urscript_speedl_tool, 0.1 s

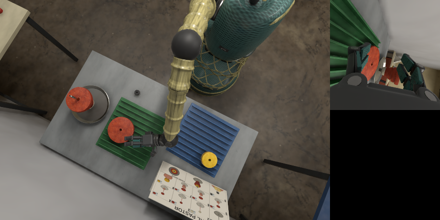R -200 1095 -37, -94 34 -8, -35 -93 15, 80. Base. Camera 1229, -1 99 13, 100 1 0

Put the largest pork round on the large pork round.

speedl(in_tool([-0.040, -0.042, -0.050, -0.47, -1.09, -0.05]), a=5)
rq_move(73)
set_base([0.000, 0.000, 0.00])
